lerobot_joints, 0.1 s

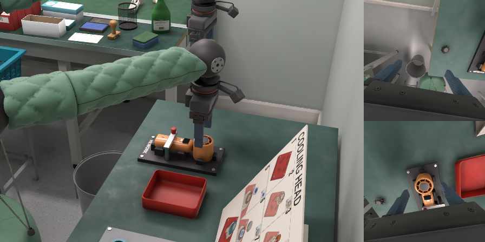R joints 97 14 -96 72 -83 88 -129, 912 69 88, 0 0 -100, 12 -99 0, 80. L joints 100 55 -89 99 96 -97 44, 797 353 164, 0 0 -100, 0 -100 0, 110. Torso joints 506. Camera 1252 -900 801, -32 77 -55, 92 39 1
{"right_j1.pos": 96.9, "right_j2.pos": 13.8, "right_j3.pos": -95.6, "right_j4.pos": 71.6, "right_j5.pos": -82.7, "right_j6.pos": 87.9, "right_j7.pos": -129.5, "right_grip.pos": 73, "left_j1.pos": 99.6, "left_j2.pos": 55.3, "left_j3.pos": -89.5, "left_j4.pos": 98.9, "left_j5.pos": 96.3, "left_j6.pos": -97.2, "left_j7.pos": 44.0, "left_grip.pos": 100, "t1.pos": 505.6}

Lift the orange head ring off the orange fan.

{"right_j1.pos": 95.7, "right_j2.pos": 13.9, "right_j3.pos": -96.1, "right_j4.pos": 71.7, "right_j5.pos": -83.5, "right_j6.pos": 86.8, "right_j7.pos": -129.5, "right_grip.pos": 73, "left_j1.pos": 99.6, "left_j2.pos": 55.4, "left_j3.pos": -89.5, "left_j4.pos": 98.9, "left_j5.pos": 96.3, "left_j6.pos": -97.2, "left_j7.pos": 43.9, "left_grip.pos": 100, "t1.pos": 505.6}
